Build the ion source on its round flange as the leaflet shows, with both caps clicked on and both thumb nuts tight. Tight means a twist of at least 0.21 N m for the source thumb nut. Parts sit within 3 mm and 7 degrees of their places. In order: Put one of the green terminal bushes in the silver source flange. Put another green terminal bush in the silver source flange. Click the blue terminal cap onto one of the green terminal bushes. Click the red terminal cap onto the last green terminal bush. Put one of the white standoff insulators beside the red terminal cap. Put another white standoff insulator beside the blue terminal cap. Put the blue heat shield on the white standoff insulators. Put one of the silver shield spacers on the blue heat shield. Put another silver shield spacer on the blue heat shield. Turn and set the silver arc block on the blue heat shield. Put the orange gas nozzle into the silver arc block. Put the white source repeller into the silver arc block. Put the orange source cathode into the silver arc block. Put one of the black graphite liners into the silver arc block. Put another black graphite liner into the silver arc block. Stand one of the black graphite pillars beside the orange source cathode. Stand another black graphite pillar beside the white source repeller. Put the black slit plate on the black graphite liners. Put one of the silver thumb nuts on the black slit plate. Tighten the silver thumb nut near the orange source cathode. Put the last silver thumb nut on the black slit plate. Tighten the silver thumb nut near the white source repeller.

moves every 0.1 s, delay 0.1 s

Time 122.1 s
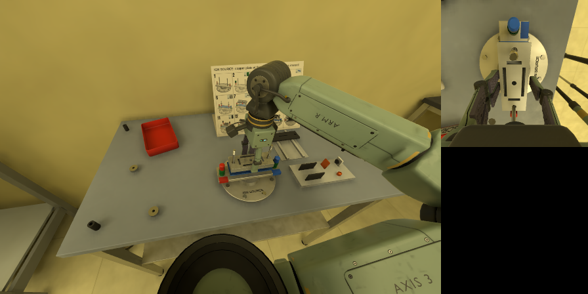C546 R522589326500600499516499401062e582546261 E502545

hold
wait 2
R500491500
R500481500500500500460
R503468500500500500460
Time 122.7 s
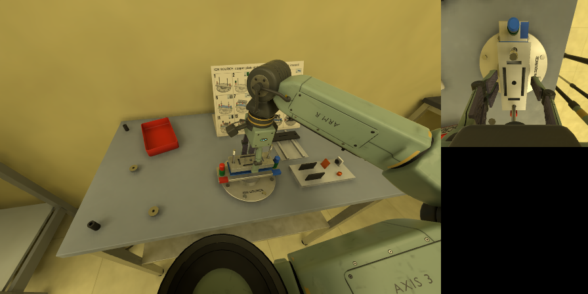C546 R522587326500600499516499401064e582545261 E502545

R507458501500501500460
R513453500500502500462
R521456500500504500500
R534473500500506500500
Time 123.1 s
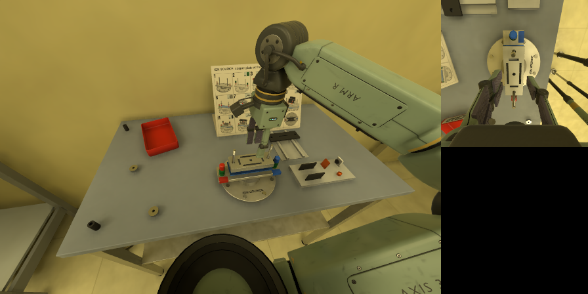C546 R525571326500600499515499401043e580539260 E502545

R545493500500508500500e504503479
R550504500500510500500e503500472
R550507500500510499500e500495472
R549513500500509499500e502502477
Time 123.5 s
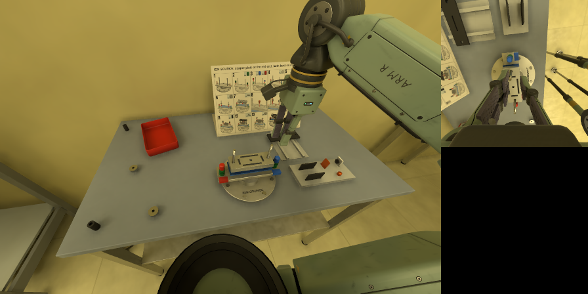C546 R543564326499600500504500400021e580538251 E502545

R546519500500508500500
R545522500500508499500
R546523500500509499500e502506485
R545523500500508499500e499499484
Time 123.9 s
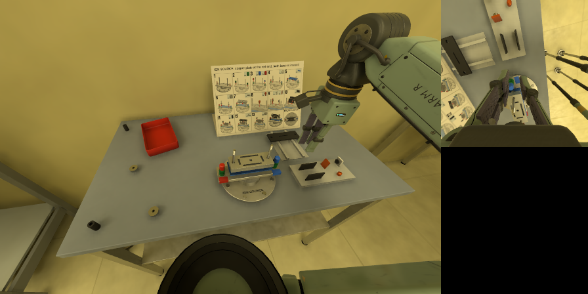C546 R563572326499600499490499400021e582542243 E502545

R546522500501508499500e500502488
R547522500501509499500
R546523500501509499500
R545525501501508499500
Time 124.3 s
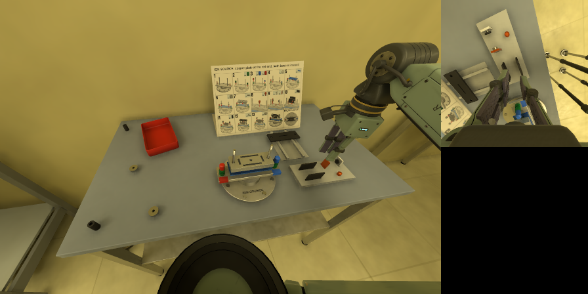C546 R583581326499600499478499403021e583543239 E502545

R542526501500507499500
R533526500500506499500
R523524500500504499500
R512517501501502499500
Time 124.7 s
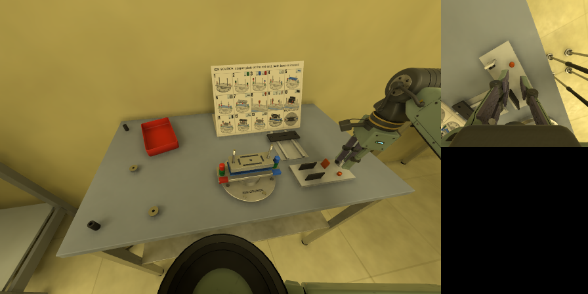C546 R601592326499600499467499406021e585550239 E502545

R503510501
hold
R500501500500500500500
hold
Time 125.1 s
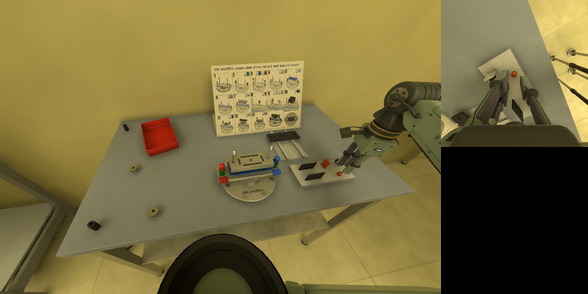C546 R604598326500600500466500406021e585552239 E502545

hold
hold
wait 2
R500504500
R500509500
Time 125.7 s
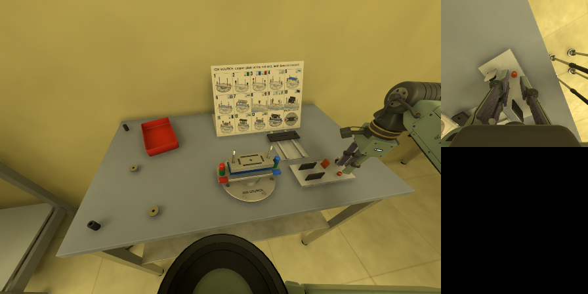C546 R604598326500600500466500406021e585552239 E502545

R500515500
R500517500
R500514499
R500508499
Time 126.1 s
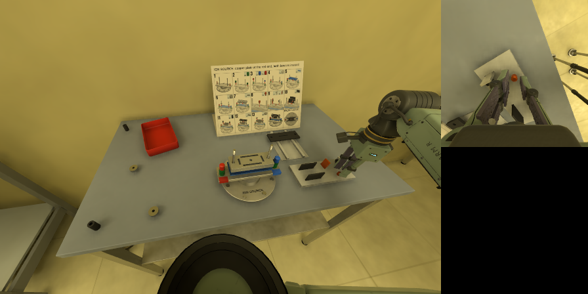C546 R604603326500600500466500406021e586555238 E502545

R500504500
hold
hold
R500500500500500500488
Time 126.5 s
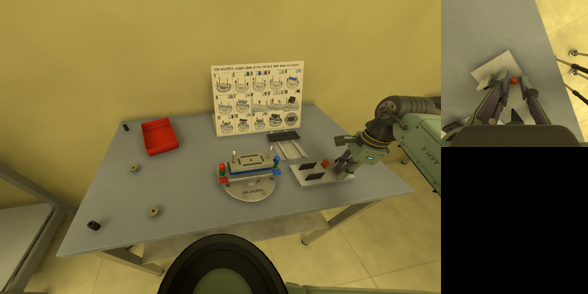C546 R604606326500600500466500406021e586556238 E502545

hold
hold
hold
hold
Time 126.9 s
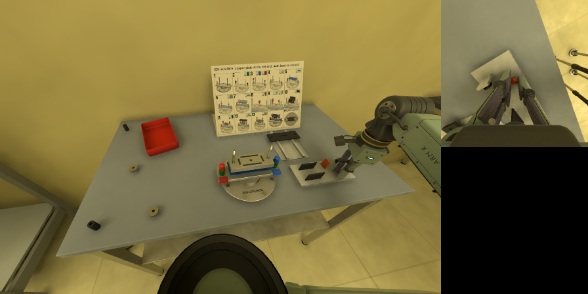C546 R604606326500600500466500406012e586556238 E502545

hold
R500500500500500500497
R500500500500500500497
R500500500500500500497
R500500500500500500497
R500500500500500500497
R500498500500500500497
R500491500500500500497
R498482500500501500497
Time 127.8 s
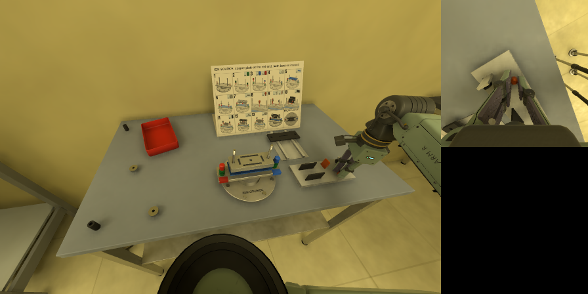C546 R604605326500600500466500406012e586556238 E502545

R490471500500502500497
R480464500500503500500
R469465500500506500500
R460471500499508500500
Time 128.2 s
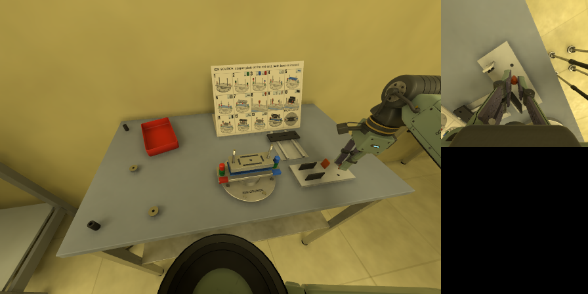C546 R598592326500600500462500408012e585550238 E502545

R456475500499508500500
R455475500500508501500
R455475500500508501500
R455476500500508501500e494485506
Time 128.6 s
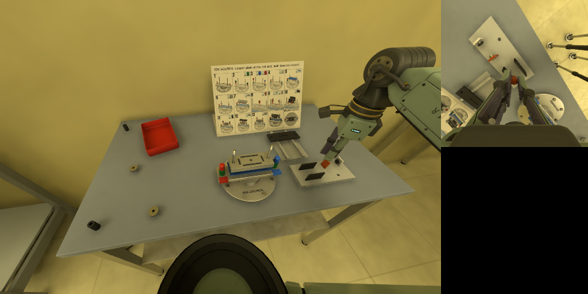C546 R579581326501600500451501413012e582542238 E502545

R454476501500508501500e497492510
R454476501500508501500e499496515
R455476500499508501500e500497518
R454476500499509501500e500498523
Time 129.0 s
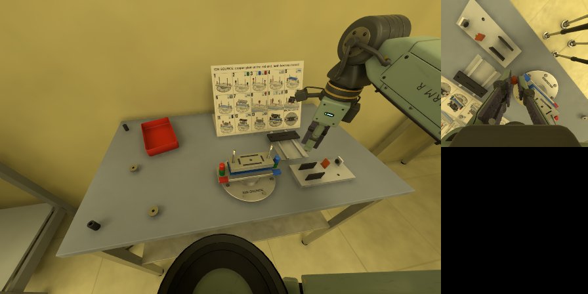C546 R559570326501600500441501420012e580537241 E502545

R453479501500509501500e499499525
R452484501500508501500e497498526
R452493500499508501500e496497525
R453505500499509501500e497499524
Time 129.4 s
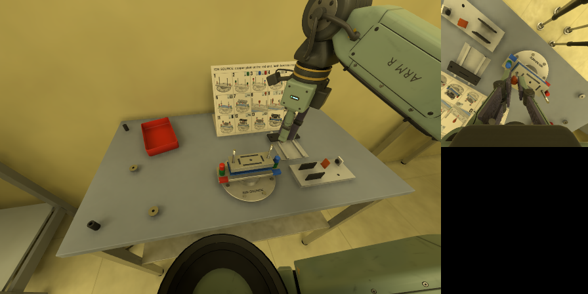C546 R539562326500600500431501428012e579535251 E502545

R460522500500508501500e500504518
R468535501500506501500
R481538500
R491533500500501501500
